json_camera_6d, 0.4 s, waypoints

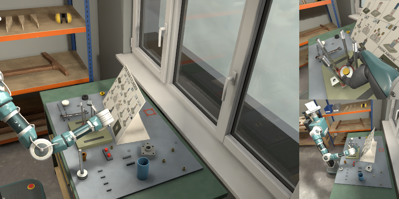R -324 127 1650, -68 49 54, 34 -44 83, 73, tips 17 24 123, 22 70 125, 4 153 102, -10 40 66, -22 39 59. Base. Camera 1920, 6 -83 -56
{"arm": {"position": [-0.324, 0.127, 1.650], "rotation": [-0.646, -0.752, -0.134, 0.339, -0.440, 0.832], "gripper": 0.073, "thumb": [0.017, 0.024, 0.123], "index": [0.022, 0.070, 0.125], "middle": [0.004, 0.153, 0.102], "ring": [-0.010, 0.040, 0.066], "little": [-0.022, 0.039, 0.059]}, "base": [0.000, 0.000, 0.000]}

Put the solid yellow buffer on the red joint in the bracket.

{"arm": {"position": [-0.325, 0.127, 1.651], "rotation": [-0.648, -0.750, -0.137, 0.335, -0.441, 0.832], "gripper": 0.076, "thumb": [0.017, 0.019, 0.124], "index": [0.020, 0.067, 0.125], "middle": [0.004, 0.153, 0.102], "ring": [-0.010, 0.041, 0.065], "little": [-0.021, 0.040, 0.058]}, "base": [0.000, 0.001, 0.000]}
